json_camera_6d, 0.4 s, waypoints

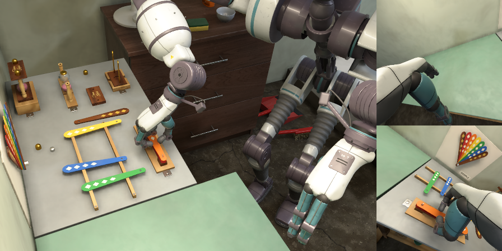R -107 57 1230, -4 70 71, -92 25 -30, 5, tips 24 39 133, 27 74 136, 9 54 83. L 258 174 812, -5 73 68, 60 -52 60, 119, tips 22 14 152, 30 -130 154, 6 -130 154. Base. Camera 920, 5 -73 -68
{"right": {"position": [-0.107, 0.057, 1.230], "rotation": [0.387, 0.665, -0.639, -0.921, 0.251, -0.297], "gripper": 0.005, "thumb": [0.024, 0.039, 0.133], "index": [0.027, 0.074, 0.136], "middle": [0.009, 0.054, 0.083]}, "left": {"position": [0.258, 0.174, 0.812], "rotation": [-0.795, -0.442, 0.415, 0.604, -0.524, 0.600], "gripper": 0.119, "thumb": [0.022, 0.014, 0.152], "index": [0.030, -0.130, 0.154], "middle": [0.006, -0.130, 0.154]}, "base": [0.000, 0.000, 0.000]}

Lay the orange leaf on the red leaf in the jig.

{"right": {"position": [-0.107, 0.062, 1.234], "rotation": [0.387, 0.665, -0.639, -0.921, 0.251, -0.297], "gripper": 0.000, "thumb": [0.025, 0.043, 0.132], "index": [0.028, 0.070, 0.134], "middle": [0.009, 0.054, 0.083]}, "left": {"position": [0.258, 0.174, 0.812], "rotation": [-0.795, -0.442, 0.414, 0.604, -0.524, 0.600], "gripper": 0.119, "thumb": [0.022, 0.014, 0.152], "index": [0.030, -0.130, 0.154], "middle": [0.006, -0.130, 0.154]}, "base": [0.000, 0.000, 0.000]}
